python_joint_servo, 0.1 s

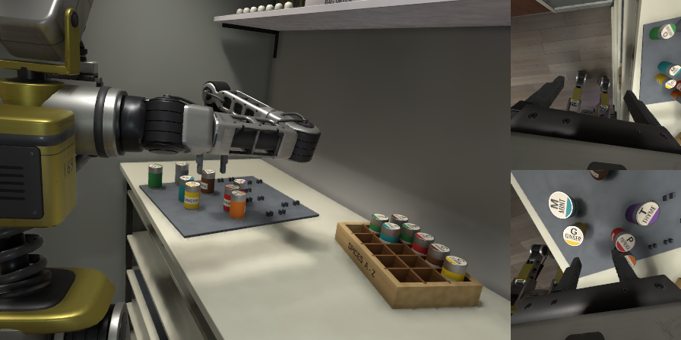R joints 68 73 -56 118 -90 104 27, 368 -328 136, 0 -1 -100, 28 -96 1, 56. L joints 117 20 -91 92 -64 97 -106, 402 37 272, 0 0 -100, 0 -100 0, 110. Torso joints 393. Base. Camera -685 -275 444, 95 -16 -27, -14 -99 10
right.servo_j([1.178, 1.280, -0.985, 2.058, -1.577, 1.809, 0.463])
right.gripper.move(0.056)
left.servo_j([2.043, 0.351, -1.587, 1.614, -1.120, 1.694, -1.853])
left.gripper.move(0.110)
torso.move(0.393)
base.move(0.000, 0.000, 0.000)

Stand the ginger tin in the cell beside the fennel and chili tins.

right.servo_j([1.220, 1.148, -1.072, 2.022, -1.624, 1.793, 0.329])
left.servo_j([2.043, 0.350, -1.587, 1.614, -1.119, 1.694, -1.853])
